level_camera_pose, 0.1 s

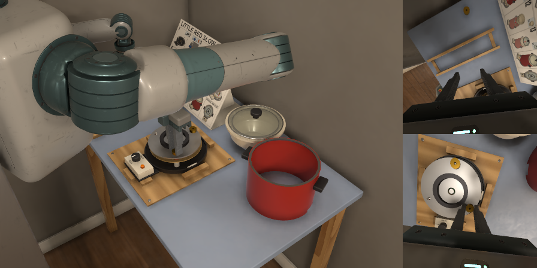R -101 864 965, 1 100 -1, 64 -2 -77, 24. L -272 812 1224, 0 100 1, 95 0 32, 64. Base. Camera 961, -1 64 77, 100 2 0
R475716491501600499564498423024 L432703556500600501595500532064 B500500500

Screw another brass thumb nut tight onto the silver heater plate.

R475716491501600499501499400020
